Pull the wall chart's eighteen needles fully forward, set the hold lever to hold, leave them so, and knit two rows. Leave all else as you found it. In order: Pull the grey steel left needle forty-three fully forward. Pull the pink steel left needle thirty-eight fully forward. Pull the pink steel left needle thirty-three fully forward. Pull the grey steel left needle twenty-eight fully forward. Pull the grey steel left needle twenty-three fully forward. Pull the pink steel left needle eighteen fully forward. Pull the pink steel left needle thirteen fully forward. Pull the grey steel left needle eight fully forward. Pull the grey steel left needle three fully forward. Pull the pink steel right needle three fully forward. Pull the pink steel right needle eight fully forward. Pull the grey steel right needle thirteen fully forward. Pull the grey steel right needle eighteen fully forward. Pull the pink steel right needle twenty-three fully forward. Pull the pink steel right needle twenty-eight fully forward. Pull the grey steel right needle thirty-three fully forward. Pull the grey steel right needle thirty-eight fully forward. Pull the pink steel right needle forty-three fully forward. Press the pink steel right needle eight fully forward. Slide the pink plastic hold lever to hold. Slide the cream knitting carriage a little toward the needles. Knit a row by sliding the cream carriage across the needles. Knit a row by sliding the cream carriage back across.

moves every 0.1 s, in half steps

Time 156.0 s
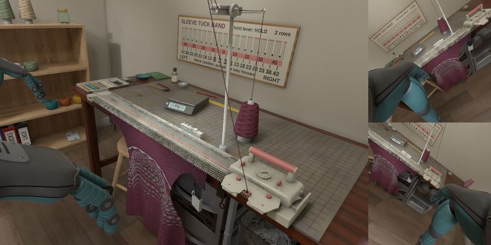C526 R463554292499600501572500570096t515488623i521606624m504606625r487607622e389559233 L387564404499600500428500430096t515512623i521394624m504394625r487393622e303525449

Lt500502499m500501500r500501500
Lt499511495m500514501r500509502
Lt498517492m500515501r499515503
Lt498516492m499512502r496515502
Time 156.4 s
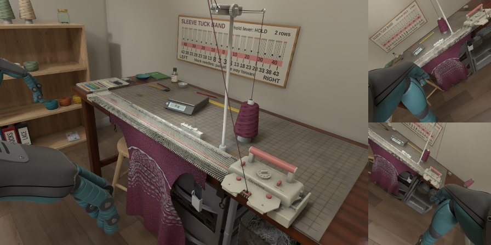C526 R463554292499600501572500570096t515488623i521606624m504606625r487607622e389559233 L387564404499600500428500430096t514524618i521394624m504406626r487404624e303525449

Lm499514499r496515501
Lm500514499r498515500
Lm501514498r500514500
Lm501514497r502514499
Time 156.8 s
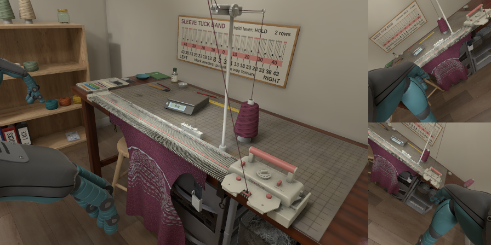C526 R463554292499600501572500570096t515488623i521606624m504606625r487607622e389559233 L387564404499600500428500430096t513530614i521394624m504422625r484422624e303525449

Lm501513497r502514498
Lm501513496r502514497
Lm500513495r502513496
Lm500512495r502513495
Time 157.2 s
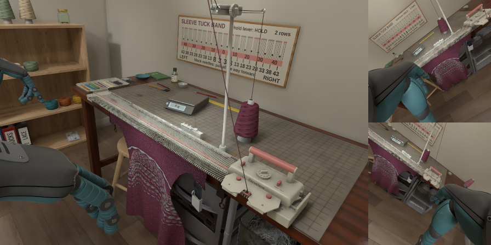C526 R463554292499600501572500570096t515488623i521606624m504606625r487607622e389559233 L387564404499600500428500430096t513530614i521394624m505439620r487439620e303525449

Lm500512494r502512495
Lm500511493r501512494
Lm500511493r501512493 B501500497
Lm500510492r501511493 B505500489
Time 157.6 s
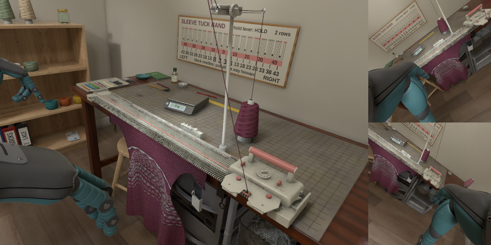C526 R463554291499600501572500569096t515488623i521606624m504606625r487607622e389559233 L388564404499600500428500431092t513530614i521394624m504453612r488454613e303525449

Lm501509492r502510492 B510500478
Lm501509491r502510492 B515500466
Lm500508491r502509491 B519501456
Lm500508491r501509491 B524502447
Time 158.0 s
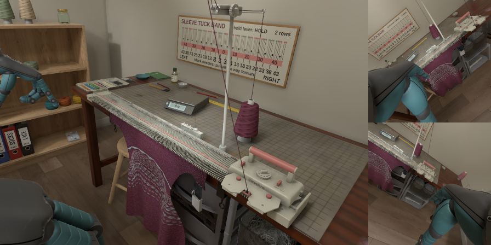C526 R463554279499600501579500561096t515488623i521606624m504606625r487607622e384559229 L401564399499600500421500439087t513531614i521394624m505464601r491466602e319525453

Lm500507490r501508490 B528502439
Lm500506490r501507490 B531504432
Lm500506490r501507490 B533507427
Lm500504491r501505491 B535509423
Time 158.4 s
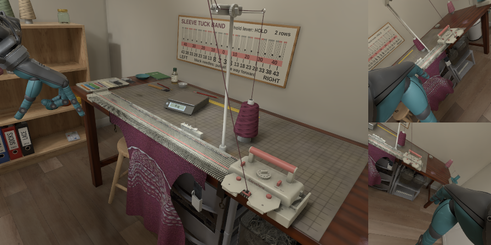C526 R459554258500600501590500543096t515488623i521606624m504606625r487607622e372559225 L423564388499600501410500456083t513531614i521394624m505472588r492475590e352525457

Lm500502493r500503492 B536510420
Lm500500495 B536513419
Lm500499496r500500496 B534515421
Lm500499496r500499496 B532516424
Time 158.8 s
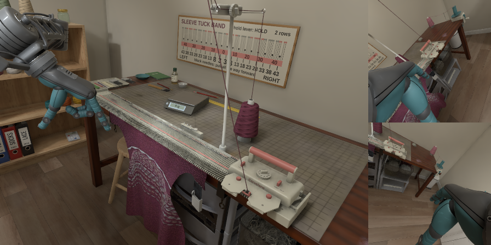C526 R448554238500600501598500521096t515488623i521606624m504606625r487607622e355559226 L443564373499600501402500479083t513531614i521394624m505472581r492477583e391525456

Lm500499496r500499496 B529517428
Lm500498496r500499496 B526517434
Lm500498497r500499496 B522516441
Lm500498497r500499496 B517515450
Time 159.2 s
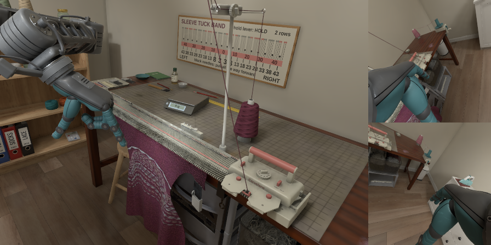C526 R433554226500600501600500502096t515488623i521606624m504606625r487607622e340559233 L455564360500600501400500498084t513531614i521394624m505470577r492476577e421525451

Lm500498496r500499496 B513513459
Lr500499496 B510509469
Lm500498497r500498496 B506506480
Lm500498497r500498497
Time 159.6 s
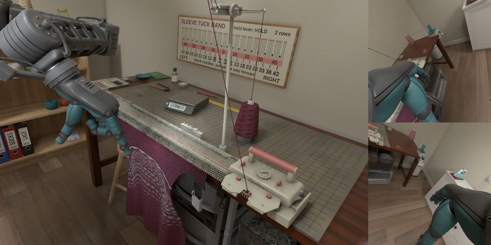C526 R426553223500600501600500493096t515488623i521606624m504606625r487607622e332559238 L458564354500600501400500506085t513531614i521394624m505468572r492474572e434525447

Lm500498497r500498497
Lm500498497r499498497
Lm500497497r499498497
Lm500497497r499498497
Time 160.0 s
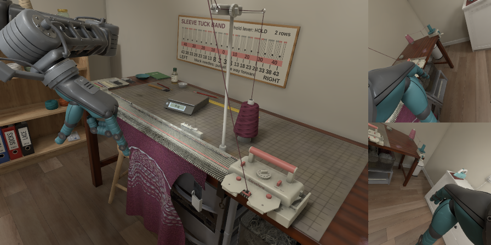C526 R426554223500600501600500494096t515488623i521606624m504606625r487607622e332559238 L458564354500600501400500506086t513531614i521394624m505465568r491471568e434525447

Lm500497497r500498497
Lm500497497r500498497
Lm500497497r500498497
Lr500498497
Lr500497497
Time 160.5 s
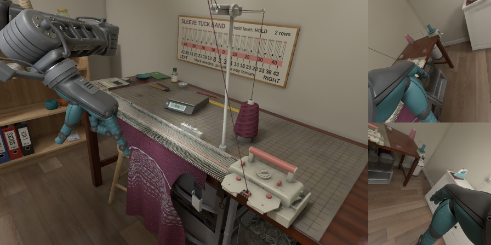C526 R426554223500600501600500494096t515488623i521606624m504606625r487607622e332559238 L458564354500600501400500506089t513531614i521394624m505460564r491468564e434525447

L500500502r500497497
L498504525500496500500
L497508553500492500500r499497498
L497514582500488500500r499497498
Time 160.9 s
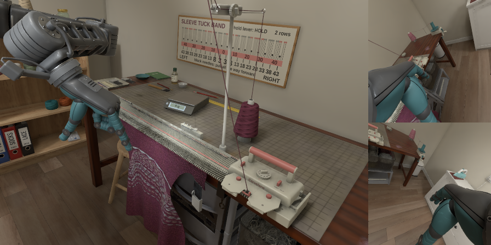C526 R426554223500600501600500494096t515488623i521606624m504606625r487607622e332559238 L457565362500600501400500502089t513531614i521394624m505460564r490464560e433525452

L496518600500486500500r499497498e461502585
L495518608500486500500e451498595
L496518610500484500500e442496595
L496518610500484500500e436494590
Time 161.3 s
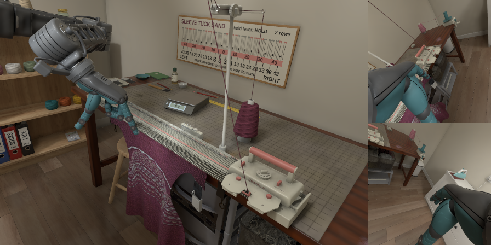C526 R426554223500600501600500494096t515488623i521606624m504606625r487607622e332559238 L456569385500600500400500491089t513531614i521394624m505460564r490462559e422526471

L495518608500484500500e429492587
L496518610500484502500e420490584
L496518610500486502500e415484575
L493520608502486500500e412478569
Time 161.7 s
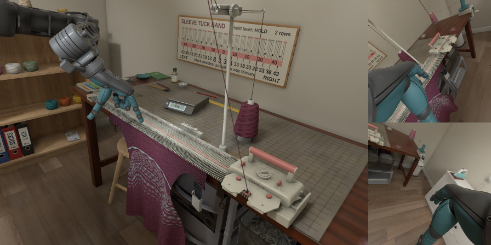C526 R426554223500600501600500494096t515488623i521606624m504606625r487607622e332559238 L456573409500600500402500480089t513531614i521394624m505460564r490462559e405523489

L491520609502486500500
L489520607500486500500
L489518607500486500500
L487520607500488500500
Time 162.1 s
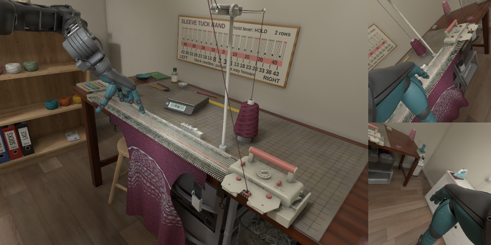C526 R426554223500600501600500494096t515488623i521606624m504606625r487607622e332559238 L453577432500600500405500470089t513531614i521394624m505460564r490462559e385518501

L485520608500488500500
L479522607500490500500
L477522605500492500500
L475522605500492500500
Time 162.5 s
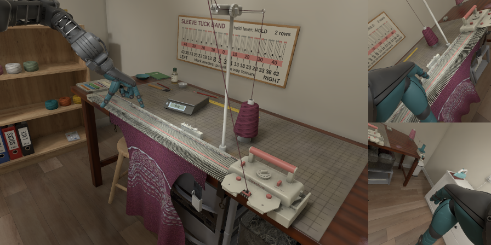C526 R426554223500600501600500494096t515488623i521606624m504606625r487607622e332559238 L449582455500600500407500463089t513531614i521394624m505460564r490462559e363510506

L473524606500492500500
L466524603e418468493
L462526601502498500500
L459526598
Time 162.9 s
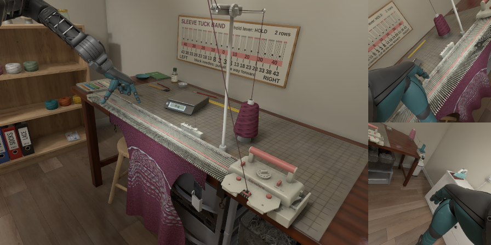C526 R426554223500600501600500494096t515488623i521606624m504606625r487607622e332559238 L441587477500600500408500460089t513531614i521394624m505460564r490462559e346502505

L457526598500498500500
L455526598
L455526597
L461524585
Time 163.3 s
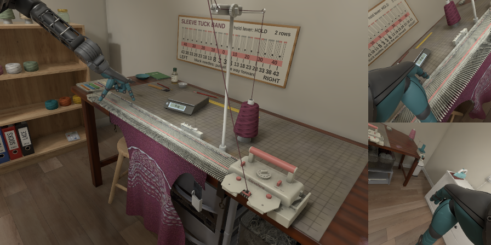C526 R426554223500600501600500494096t515488623i521606624m504606625r487607622e332559238 L432593498500600500408500460089t513531614i521394624m505460564r490462559e335495502

L467520572
L476514555e487492494
L482510539
L491506522
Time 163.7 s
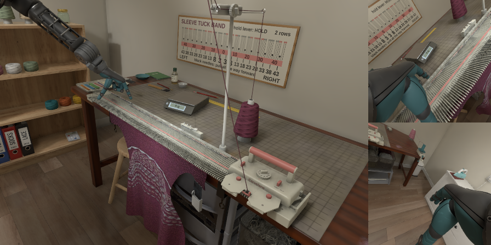C526 R426554223500600501600500494096t515488623i521606624m504606625r487607622e332559238 L427596509500600500408500460089t513531614i521394624m505460564r490462559e332493500

L497502507
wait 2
L500500500
L500504502
L499508506
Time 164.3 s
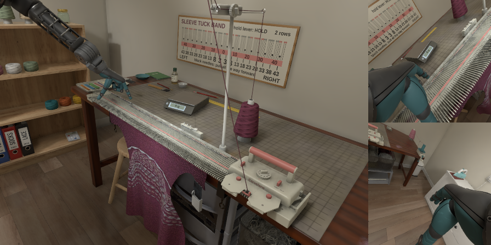C526 R426554223500600501600500494096t515488623i521606624m504606625r487607622e332559238 L426596509500600500408500460089t513531614i521394624m505460564r490462559e332492500

L499508506
L499508506
L499510506
L499510506
